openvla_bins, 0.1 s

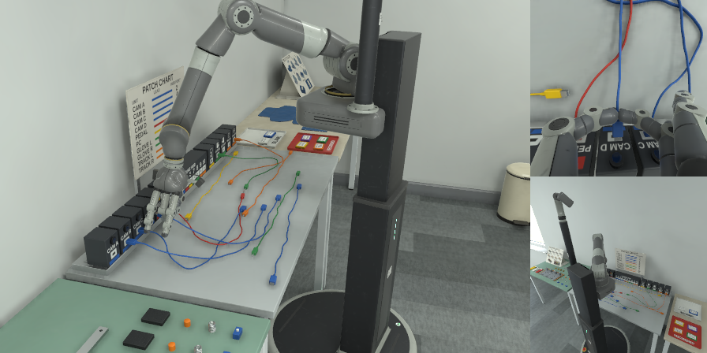R -303 132 1583, -12 94 31, -25 28 -93, 0, tips 0 -13 158, 30 101 174, 0 8 160, -30 95 176. Base. Camera 820, 1 -92 -40

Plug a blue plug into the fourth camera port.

125 129 129 128 128 128 0 128 128 128 128 128 128 128 128 128 128 128 128 128 128 128
